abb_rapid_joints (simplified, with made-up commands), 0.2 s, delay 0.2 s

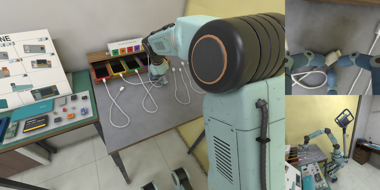R joints 5 16 88 -22 53 127, 568 -130 13, 17 -33 -93, -52 -83 20, 23, tips 0 -22 133, 16 9 132, -16 9 132. Torso joints 23. Base. Head -22 47. Camera 96 180 466, 63 -26 -73, -38 -92 0
MoveAbsJ [5.4,15.6,87.6,-21.7,52.9,127.0], v10, fine, tool0;
g_MoveTo 23.2;
Set_thumb [0.0,-21.7,133.1];
Set_index [16.1,9.2,132.0];
Set_middle [-16.2,9.1,132.2];
Set_torso [22.6];
Set_base [0.0,0.0,0.0];
Set_head [-22.4,46.8];

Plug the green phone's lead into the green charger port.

MoveAbsJ [5.6,17.1,85.2,-21.5,53.7,128.5], v50, fine, tool0;
g_MoveTo 28.3;
Set_thumb [0.0,-23.0,132.7];
Set_index [18.2,10.2,132.0];
Set_middle [-18.1,10.1,132.4];
Set_base [0.2,0.0,0.0];
